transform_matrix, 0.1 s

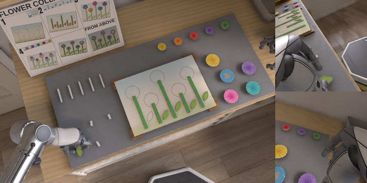R 568 -368 160, 2 28 -96, 100 -9 0, 40, tips 13 12 129, 16 89 130, 7 47 80, -11 44 72. L 414 383 44, -29 -3 -96, -8 100 0, 10, tips 17 -32 122, 18 -70 124, 7 -47 80, -11 -43 71. Base. Camera 250 194 1089, 31 -7 -95, -24 -97 0
right matrix: 0.084 0.996 0.022 0.568 0.956 -0.087 0.280 -0.368 0.281 -0.003 -0.960 0.160; gripper: 0.040; thumb: 0.013 0.012 0.129; index: 0.016 0.089 0.130; middle: 0.007 0.047 0.080; ring: -0.011 0.044 0.072
left matrix: -0.954 -0.083 -0.287 0.414 -0.079 0.997 -0.027 0.383 0.288 -0.003 -0.958 0.044; gripper: 0.010; thumb: 0.017 -0.032 0.122; index: 0.018 -0.070 0.124; middle: 0.007 -0.047 0.080; ring: -0.011 -0.043 0.071
base: 0.000 0.000 0.000

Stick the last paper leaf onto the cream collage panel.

right matrix: 0.084 0.996 0.021 0.569 0.956 -0.087 0.280 -0.367 0.281 -0.003 -0.960 0.160; middle: 0.007 0.047 0.081
left matrix: -0.955 -0.083 -0.285 0.413 -0.081 0.997 -0.019 0.382 0.285 0.005 -0.958 0.032; gripper: 0.011; thumb: 0.017 -0.031 0.122; index: 0.018 -0.071 0.124
